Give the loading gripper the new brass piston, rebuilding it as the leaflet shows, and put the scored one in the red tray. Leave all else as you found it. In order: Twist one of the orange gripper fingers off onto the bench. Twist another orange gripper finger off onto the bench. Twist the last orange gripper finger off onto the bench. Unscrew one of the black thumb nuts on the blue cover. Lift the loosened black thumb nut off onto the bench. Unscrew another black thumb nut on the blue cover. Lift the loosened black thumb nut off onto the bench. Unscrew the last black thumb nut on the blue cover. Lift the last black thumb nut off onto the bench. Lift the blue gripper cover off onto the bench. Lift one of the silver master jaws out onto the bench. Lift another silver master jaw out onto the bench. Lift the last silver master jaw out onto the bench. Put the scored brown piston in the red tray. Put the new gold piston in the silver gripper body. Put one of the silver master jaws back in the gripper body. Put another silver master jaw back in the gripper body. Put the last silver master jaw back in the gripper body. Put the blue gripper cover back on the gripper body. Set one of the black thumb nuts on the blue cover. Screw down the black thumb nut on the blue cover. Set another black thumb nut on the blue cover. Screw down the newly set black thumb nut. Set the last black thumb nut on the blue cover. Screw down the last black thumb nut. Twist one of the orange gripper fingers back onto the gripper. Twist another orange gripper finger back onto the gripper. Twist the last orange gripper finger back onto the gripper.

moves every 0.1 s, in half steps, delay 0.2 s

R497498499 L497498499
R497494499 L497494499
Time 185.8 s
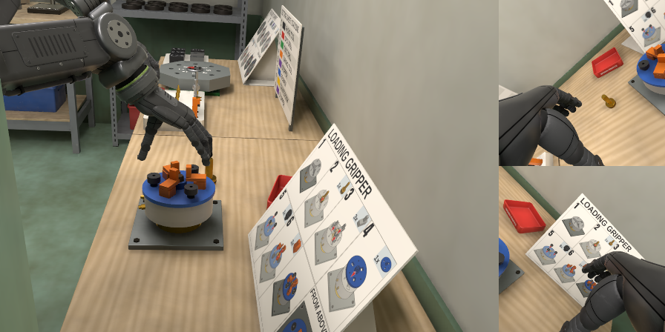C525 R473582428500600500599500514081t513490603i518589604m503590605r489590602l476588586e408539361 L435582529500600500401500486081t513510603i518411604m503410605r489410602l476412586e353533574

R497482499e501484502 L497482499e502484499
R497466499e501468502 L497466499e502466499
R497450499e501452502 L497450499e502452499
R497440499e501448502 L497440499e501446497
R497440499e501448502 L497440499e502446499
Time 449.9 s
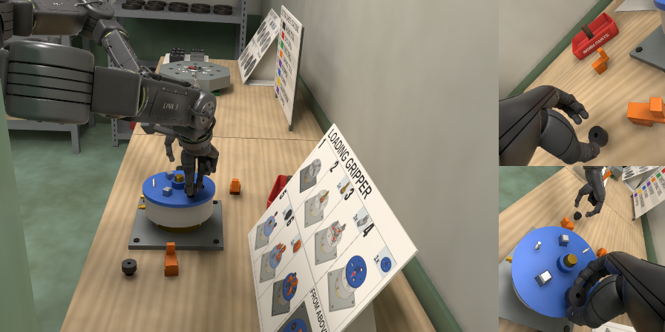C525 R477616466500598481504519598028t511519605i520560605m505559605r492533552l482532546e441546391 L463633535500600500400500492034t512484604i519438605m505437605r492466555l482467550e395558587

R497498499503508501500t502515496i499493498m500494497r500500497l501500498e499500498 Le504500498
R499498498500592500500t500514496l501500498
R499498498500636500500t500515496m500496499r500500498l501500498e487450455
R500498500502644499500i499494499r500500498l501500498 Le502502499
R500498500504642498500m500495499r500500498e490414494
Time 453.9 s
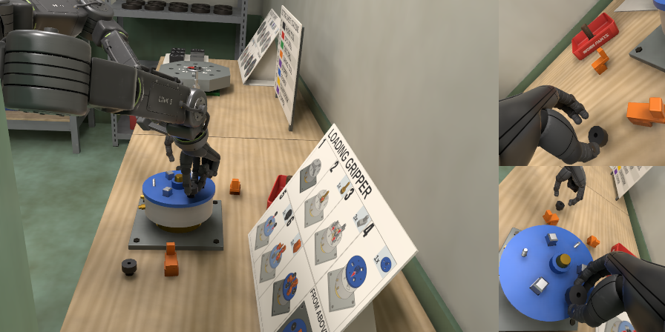C525 R477616466492598483547519586022t511523604i520557605m505556604r492533553l483533547e440540390 L463633535500600500400500492034t512484604i519438605m505437605r492466555l482467550e395558588

R499498498503650496500e516496560
R497498499501650497500r500500498l500500498e517488579
R498496501499606498500t502508498i500496499m500497499r500500499l500500499e510472571
R499496503499512498500t500501500i500499500m500499500r500500501l500500501e501472527
R500498504499424498500t500499500i500501500m500501500
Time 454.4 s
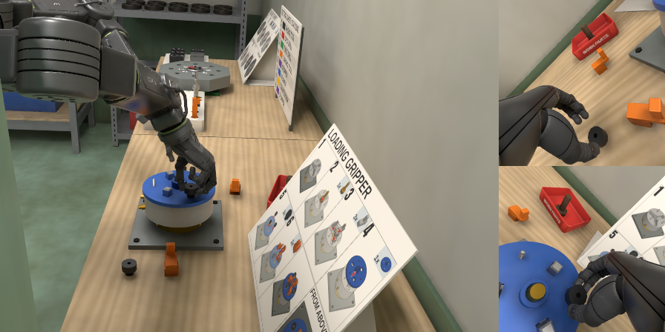C525 R476616465482598501598518498021t511523604i520557605m505556604r492533550l483533545e442538398 L463633535500600500400500492034t512484604i519438605m505437605r492466555l482467550e395558587

R499498503499370498500t501499500i500502500m500502500e487490450
R496498500499358498500t501499500i500503500m500502500
R496498500500358500500i500502500
R497498499500362500500i499500500
R498498501502364499500i500499500
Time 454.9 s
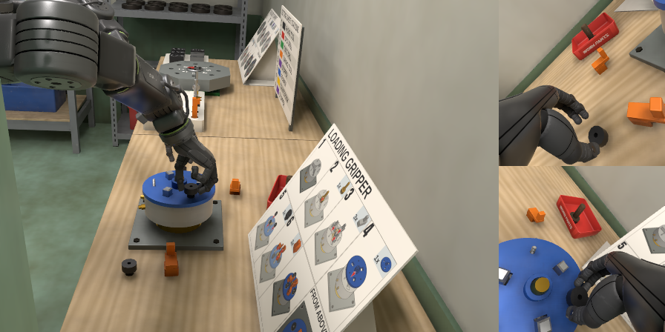C525 R476616466485598491587518545027t511520604i520559605m505559605r492533551l482533546e441535394 L463633536500600500400500492034t512484604i519438605m505437605r492466555l482467550e395558588

R497498499502364499500
R497498499503360501500
R495498498503356501500t501501500i500499500m500498500r499501505l500500504e512574523
R495498498502352504500
R493498499503366501500t502505499r500501503
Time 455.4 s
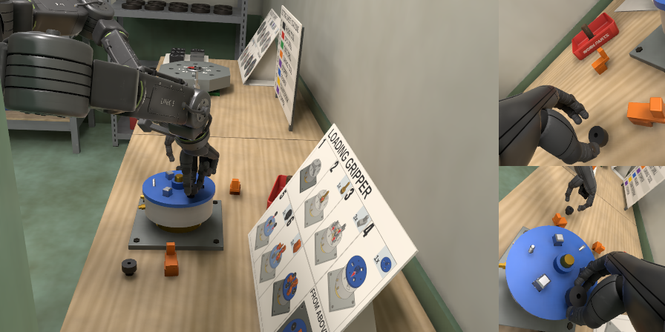C525 R477616466500598481506519598027t511519604i520559605m505559605r492533551l482533546e441547391 L463633535500600500400500492034t512484604i519438605m505437605r492466555l482467550e395558588

R496500500503448501500t502510498i500496499m500497499r500500499l500501499e508518528
R497500499502544499500t502515496i499493499m500495498r500500497
R499498498500616500500
R499498498500642500500i499494499m500495499r500500498l501500498e487442457
R500498500502644499500t502514497i499493499r500500498
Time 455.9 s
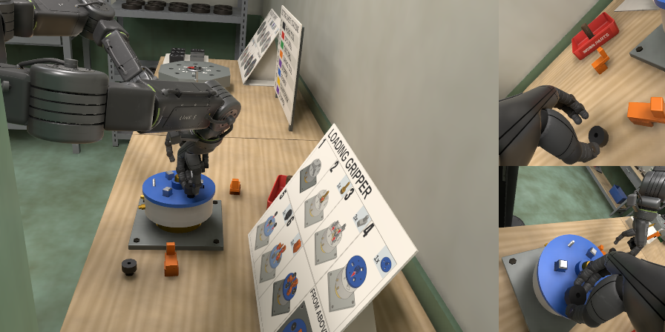C525 R477616466508598484456518588023t513522604i520558605m505556604r492534554l482533548e442551396 L463633536500600500400500492034t512484604i519438605m505437605r492466555l482467550e395558588

R500498500502640499500i499493498r500500498l501500498
R499500498502638499500t503514496r500500498l500500498e496464500
R499498498502638499500t504514496r500500498
R501498497504642498500
R501498497503646496500t505514496r500501498l500501498
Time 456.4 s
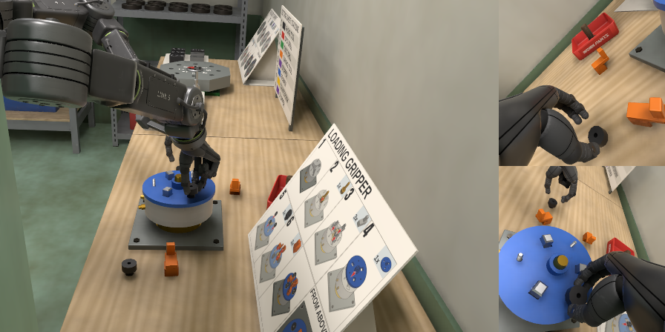C525 R476616466488598485562519576022t511523604i520557605m505556605r492534550l482534545e440538391 L463633536500600500400500492034t512484604i519438605m505437605r492466555l482467550e395558587

R499498498501648497500e517498566
R499498498499648498500e515480585
R499498498499614498500e511472580
R500498500498566496500m500495498r500501499
hold
